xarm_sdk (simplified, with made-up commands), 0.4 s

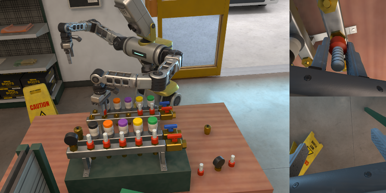R 321 -440 1098, 0 0 -100, 65 76 0, 110. L 498 93 1000, 0 0 -100, 95 32 0, 27. Base. Camera 1109 989 1759, -61 -58 -54, -67 74 -5
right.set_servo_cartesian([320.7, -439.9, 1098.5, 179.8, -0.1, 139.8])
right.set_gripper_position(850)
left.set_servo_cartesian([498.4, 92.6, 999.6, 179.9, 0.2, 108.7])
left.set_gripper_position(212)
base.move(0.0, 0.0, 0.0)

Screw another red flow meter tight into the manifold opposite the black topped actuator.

left.set_servo_cartesian([497.8, 92.0, 990.3, 179.9, 0.2, 108.7])
left.set_gripper_position(135)
